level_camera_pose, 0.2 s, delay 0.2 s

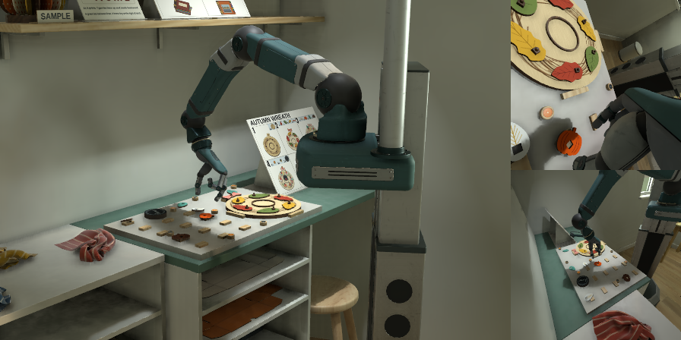R -144 580 2061, -29 93 -21, 93 23 -30, 31, tips 15 15 124, 15 78 125, 6 43 75. Base. Camera 676, 0 24 97, 100 0 0
R464645765471593479593523470031t500500500i500500500m500500500 B500500500

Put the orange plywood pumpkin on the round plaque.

R461649763491598485586500449030
